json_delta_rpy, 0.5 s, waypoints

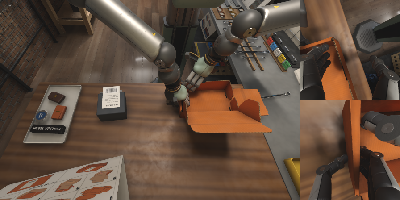R 495 -101 26, 4 34 -94, 8 94 34, 3, tips 0 -12 143, 23 10 144, 0 10 144, -23 9 145. L 380 -37 80, -16 -24 -96, -89 46 4, 100, tips 0 60 145, 23 -58 147, 0 -58 147, -23 -58 147. Base. Camera 814 -270 612, -52 4 -86, 6 100 2

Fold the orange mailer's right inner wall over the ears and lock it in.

{"right": {"position": {"x": -0.2, "y": -0.4, "z": -3.9}, "rotation": {"roll": -0.1, "pitch": 0.3, "yaw": 0.0}, "grip": 0.00, "thumb": {"thumb_x": 0.0, "thumb_y": 15.1, "thumb_z": -5.9}, "index": {"index_x": 0.0, "index_y": -17.0, "index_z": -9.0}, "middle": {"middle_x": 0.0, "middle_y": -15.0, "middle_z": -8.1}, "ring": {"ring_x": 0.0, "ring_y": -13.0, "ring_z": -6.2}}, "left": {"position": {"x": 2.2, "y": 3.9, "z": 4.0}, "rotation": {"roll": -3.4, "pitch": 0.5, "yaw": 0.5}, "grip": 0.80, "thumb": {"thumb_x": 0.0, "thumb_y": 0.5, "thumb_z": 0.0}, "index": {"index_x": 0.0, "index_y": -0.2, "index_z": -0.1}, "middle": {"middle_x": 0.0, "middle_y": 0.0, "middle_z": -0.2}, "ring": {"ring_x": 0.0, "ring_y": 0.2, "ring_z": 0.1}}, "base": {"forward": -0.1, "left": -0.1, "turn_left": 0.0}}
